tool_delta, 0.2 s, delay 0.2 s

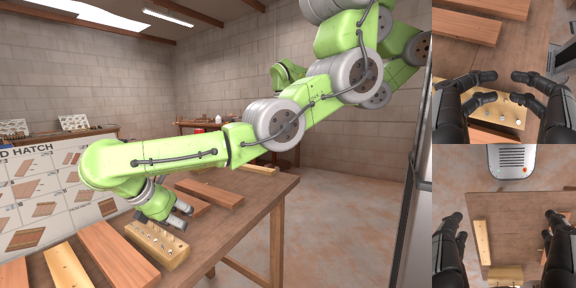R 254 158 772, 0 100 0, -66 0 -76, 126, tips 18 -74 147, 18 74 147, -18 74 147, -18 -74 147. L -117 293 456, 29 78 55, 88 1 -48, 17, tips 18 17 131, 18 -17 130, -18 -17 131, -18 17 131. Base. Camera 364, -1 21 98, 100 6 0

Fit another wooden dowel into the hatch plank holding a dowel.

R500499500 L488505488500503499500i500500500m500500500r500500500 B500500500
